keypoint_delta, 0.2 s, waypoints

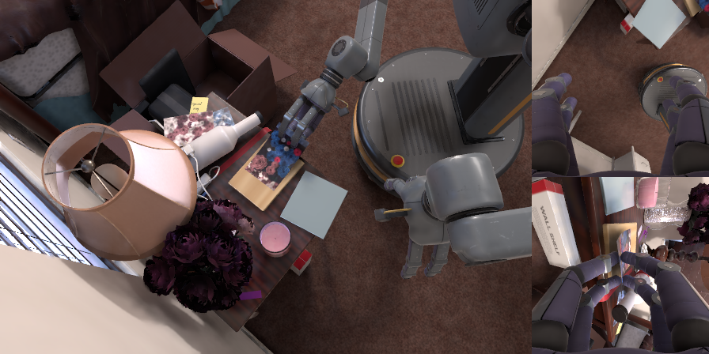R -3 1029 460, -59 42 -69, -28 -91 -32, 0, tips 22 -8 175, 22 10 175, -22 11 175, -22 -8 175. L 225 794 160, 0 100 0, -8 0 100, 151, tips 22 88 176, 22 -88 176, -22 -88 176, -22 88 176. Camera 1072, -7 95 32, 100 7 0

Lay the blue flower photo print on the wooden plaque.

R502514502502504502499496499t500510495i500484493m500484493r500515493 L500500500
